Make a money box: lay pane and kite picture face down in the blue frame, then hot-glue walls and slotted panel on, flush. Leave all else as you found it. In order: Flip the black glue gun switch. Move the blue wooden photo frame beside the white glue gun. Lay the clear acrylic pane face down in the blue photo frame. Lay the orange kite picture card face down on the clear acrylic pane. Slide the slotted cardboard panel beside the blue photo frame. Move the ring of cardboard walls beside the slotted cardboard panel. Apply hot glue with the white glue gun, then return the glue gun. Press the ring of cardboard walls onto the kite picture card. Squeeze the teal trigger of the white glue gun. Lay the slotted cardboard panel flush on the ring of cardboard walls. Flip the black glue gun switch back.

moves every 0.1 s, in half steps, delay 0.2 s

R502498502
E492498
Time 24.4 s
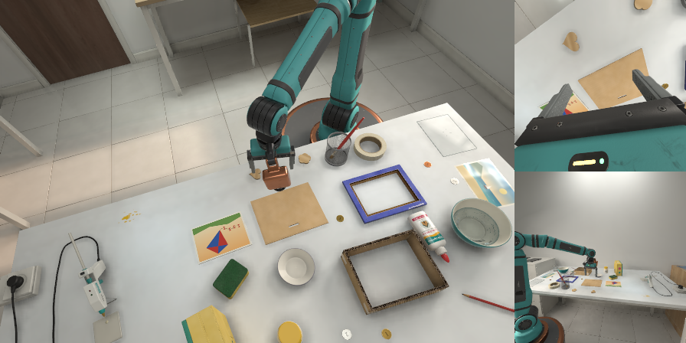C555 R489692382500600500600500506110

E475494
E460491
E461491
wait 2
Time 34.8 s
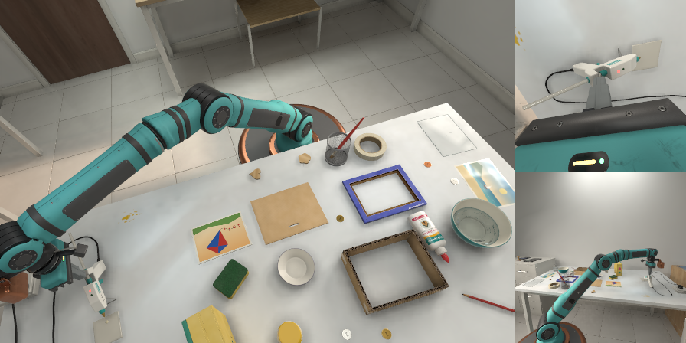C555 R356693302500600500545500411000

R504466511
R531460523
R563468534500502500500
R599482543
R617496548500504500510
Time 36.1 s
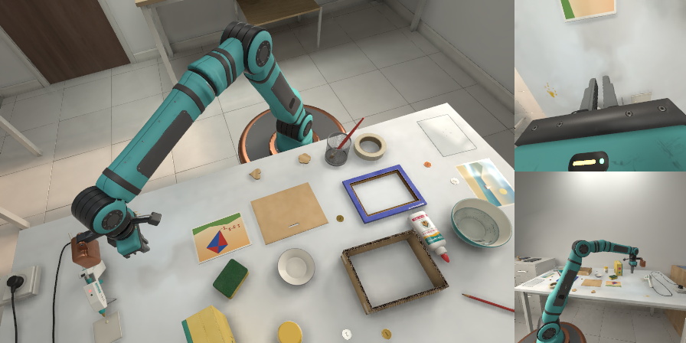C555 R405691323500600500541500409017

R626508551501504498500
R627508549501504498505
R627508550
R627508549498502499506
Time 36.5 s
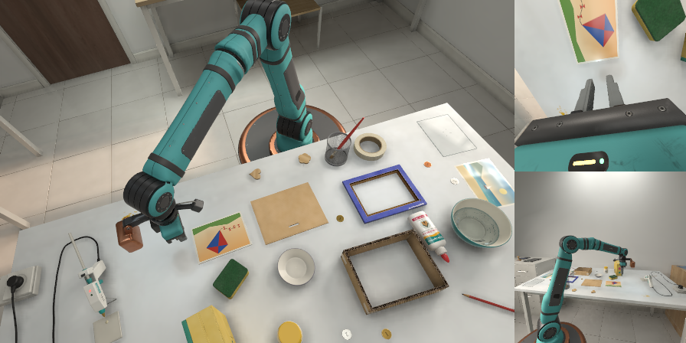C555 R429693332500600500539501408028

R628508551498504499500
R626508550500504500506
R626508551
R626510550501502498505
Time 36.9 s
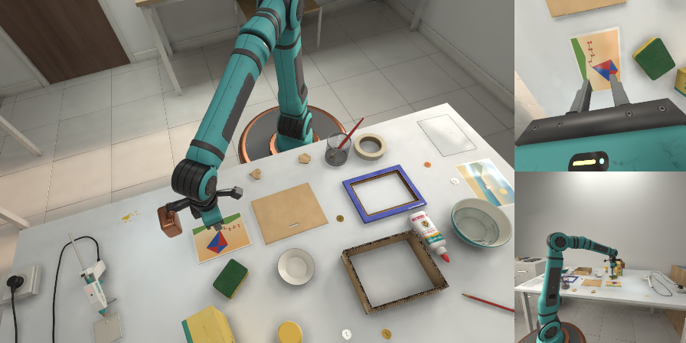C555 R453695341499600500537500407040

R628510551501504498500
R629508550501504498504
R626508550
R627508549498502499500
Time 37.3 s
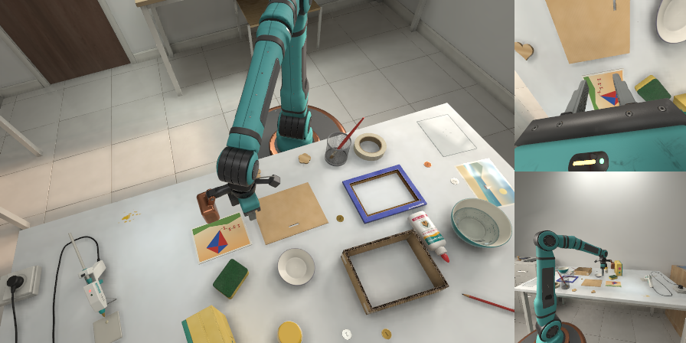C555 R477697351499600500535501406049

R627510549498504499500
R627510549501504498503
R627508549
R627508549501502498500
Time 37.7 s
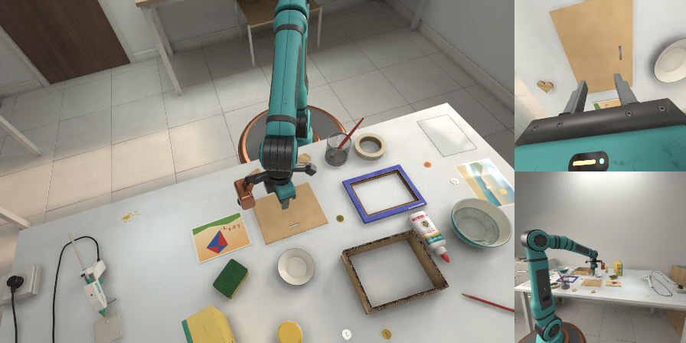C555 R498699359499600500534500406049

R627508550
R627510550501504498500
R627510549501504498500
R627510548501504498500
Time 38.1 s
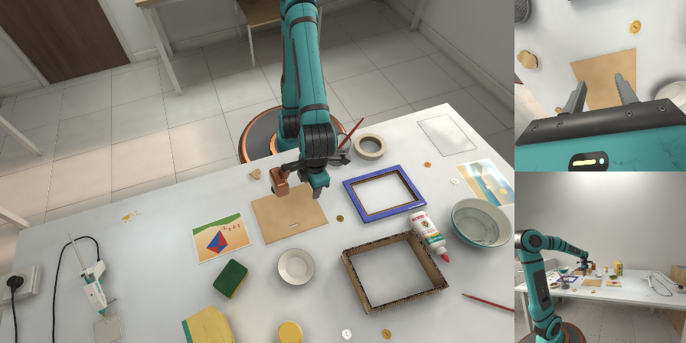C555 R525702369499600500532500405052

R627508549
R627508548501502498500
R628508548501504498500
R624508546
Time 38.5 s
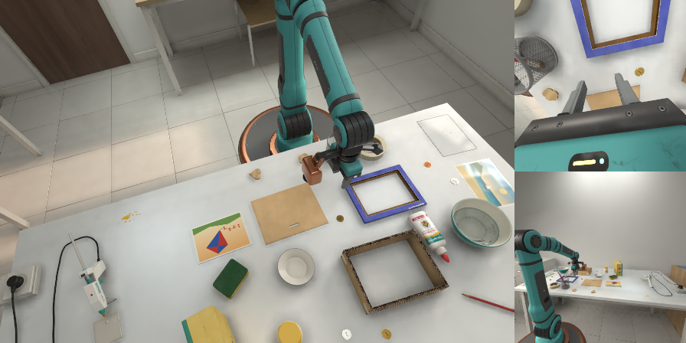C555 R549704379499600500530500404052

R609508541
R588506534501502498500
R552502521
R523498509
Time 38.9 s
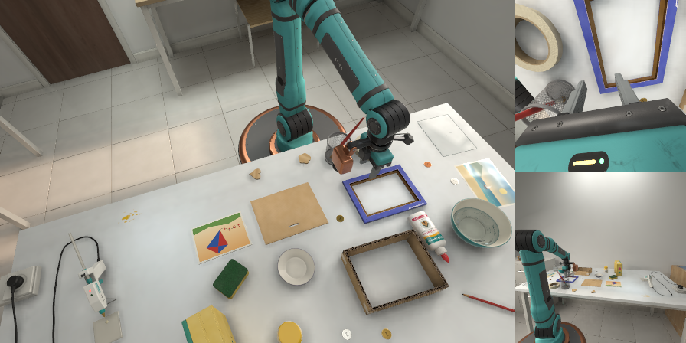C555 R571706387499600500528500404052

hold
hold
hold
hold
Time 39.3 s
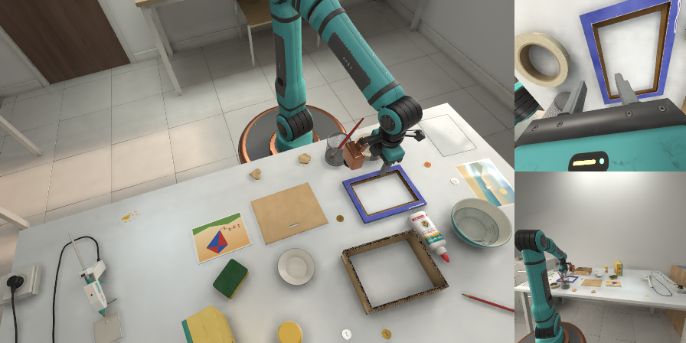C555 R575707389499600500527500404052

hold
hold
hold
R496498501
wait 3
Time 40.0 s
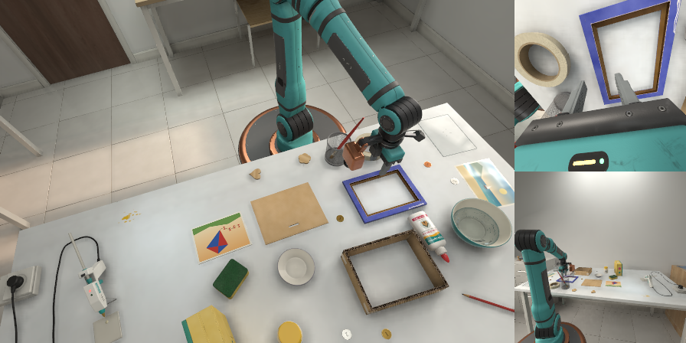C555 R575707389500600500527501404052

R498512501
R498530501
R496550501
R496560501498500499500
R496560501
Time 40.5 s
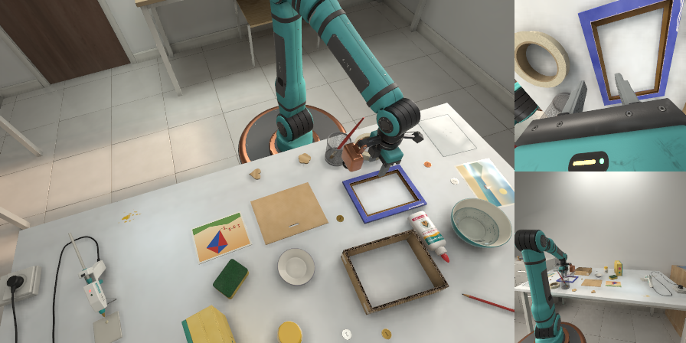C555 R575710389500600501527501404052

R498552501
R499530502
R499512502
hold
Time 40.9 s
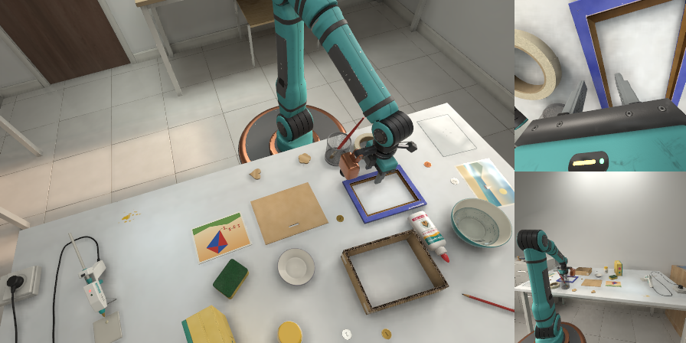C555 R574722388500600500527500404052

R499498502500500500460
R500498500500500500460
R500498500500500500460
R498496501500500500473
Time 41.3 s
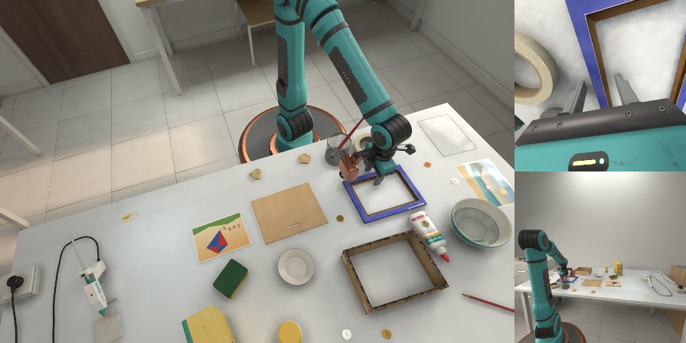C555 R574722389500600500527500404049

hold
hold
R500498500
hold
hold
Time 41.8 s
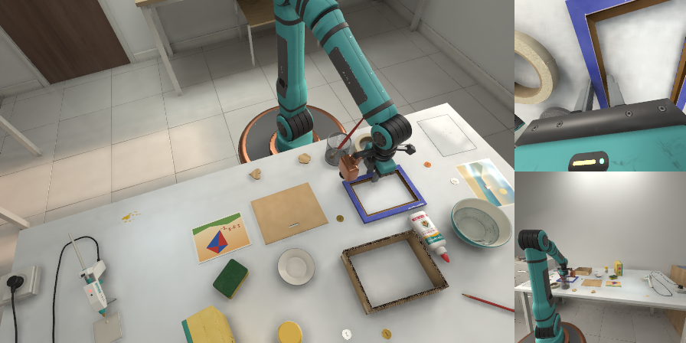C555 R574722388500600500527500404025

hold
R499488502
R499476502
R499460502
R499454502
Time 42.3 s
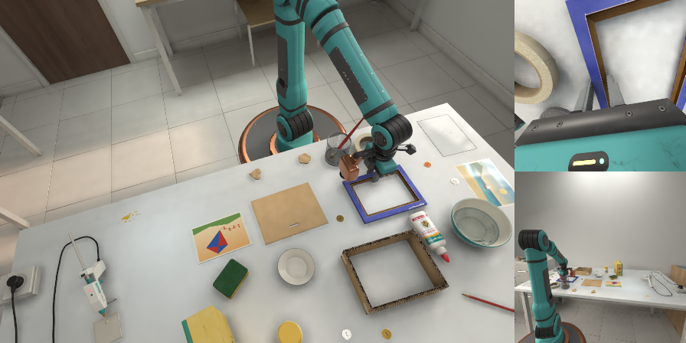C555 R574721388500600500527500404025

R498456501
R498464501
R499478502
hold
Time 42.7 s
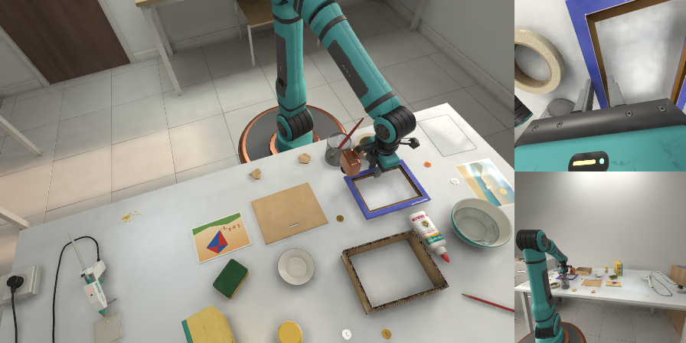C555 R574713388500600500527500404025

hold
hold
hold
R474486490
R444472478
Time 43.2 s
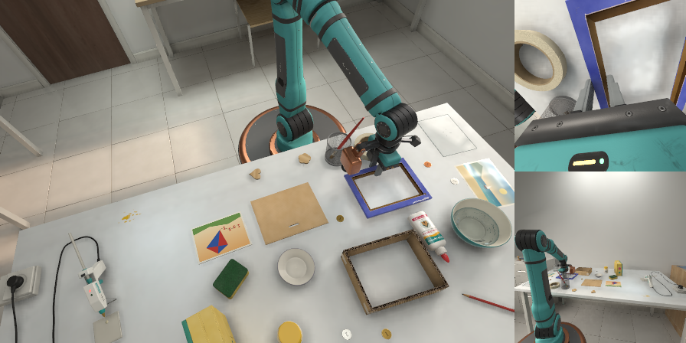C555 R574712388500600500527500404025

R414458465
R396452458498500499500
R384452455
R378456455
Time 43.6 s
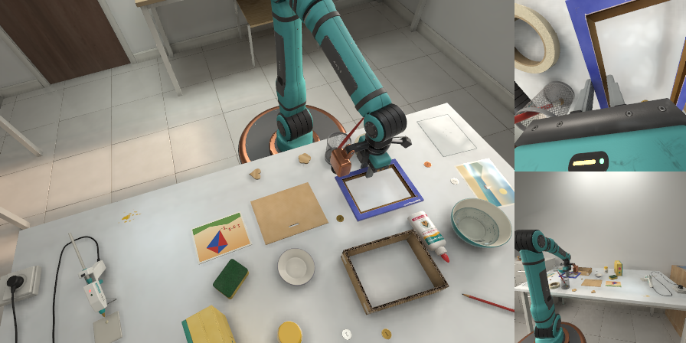C555 R561706383501600500527500404025

R373464456
R369472456
R368480460
R367484464
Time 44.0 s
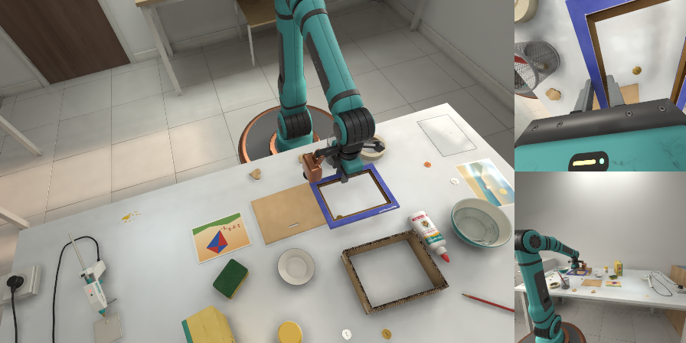C555 R540700375501600500527500404025

R366486468
R363488471
R362490473
R363494476
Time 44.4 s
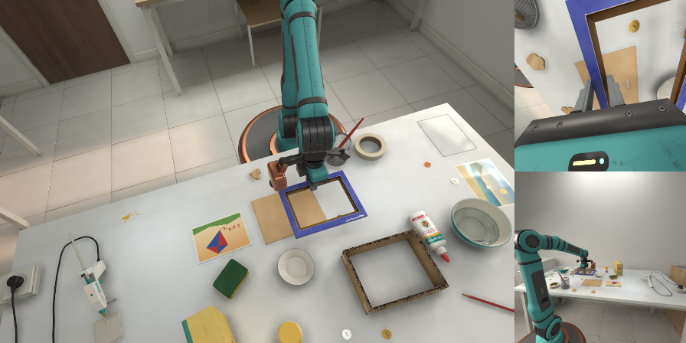C555 R512697367501600500527500404025

R362496482499498502500
R361498485
R362500489
R363502491
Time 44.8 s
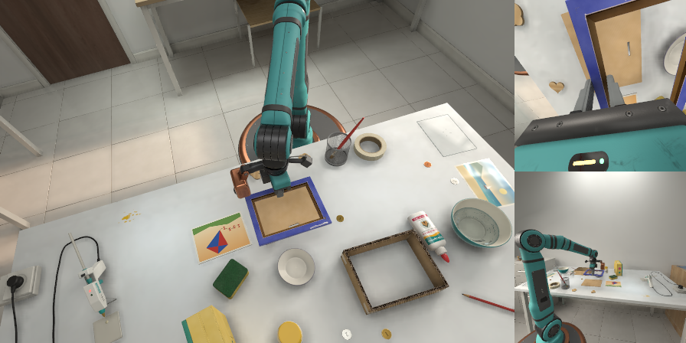C555 R486696363501600500528499404025

R362502495
R361504499
R362506503
R363510506
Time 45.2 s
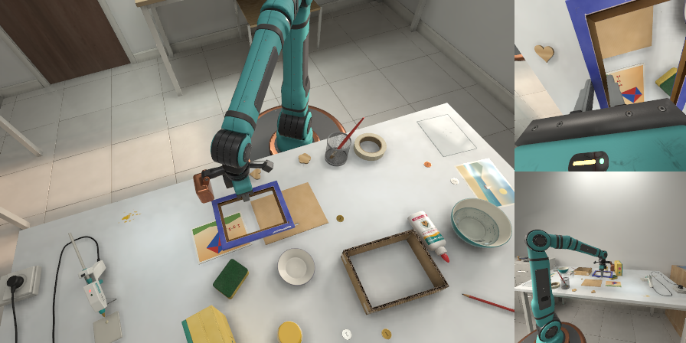C555 R460697362501600500528499404025

R362512509
R363512512
R364514516
R365516521
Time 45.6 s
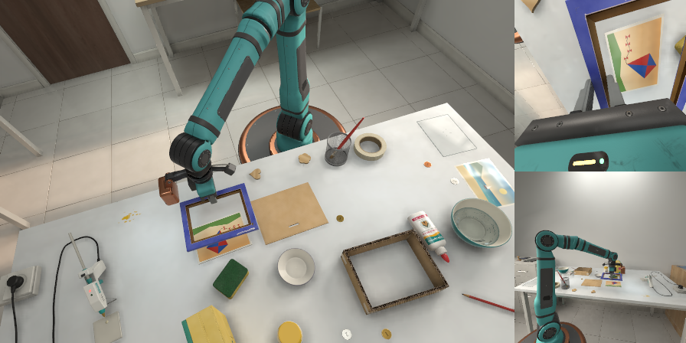C555 R434700363501600500528499404025

R366520523
R367524528
R370530531
R371534535
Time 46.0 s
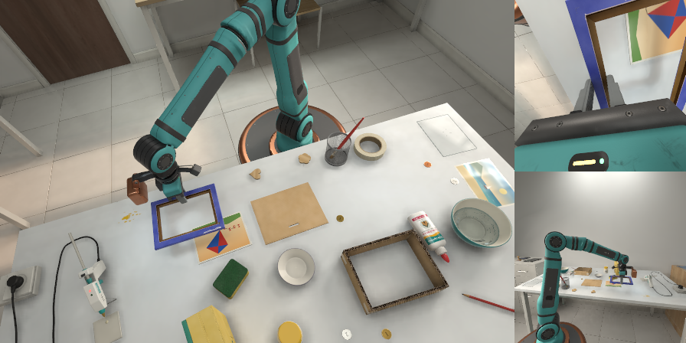C555 R409704367501600500528499404025

R374540538
R377544537499498502500
R389550536
R405552530
